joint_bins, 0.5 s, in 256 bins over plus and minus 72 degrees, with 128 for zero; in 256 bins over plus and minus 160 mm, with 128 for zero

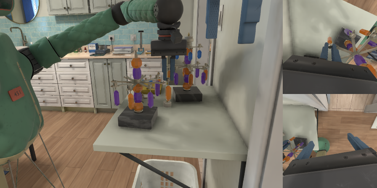R joints -24 133 33 94 128 -89 25, 731 -447 325, 0 0 -100, 0 -100 0, 110. L joints 115 15 -98 96 -67 86 -22, 699 -138 177, 1 1 -100, -98 17 0, 12. Torso joints 476. Base. Camera 552 -799 345, 8 94 -32, 99 -9 -4

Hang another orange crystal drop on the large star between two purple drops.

128 128 128 128 128 128 128 255 128 129 128 129 128 128 129 23 128 128 128 128
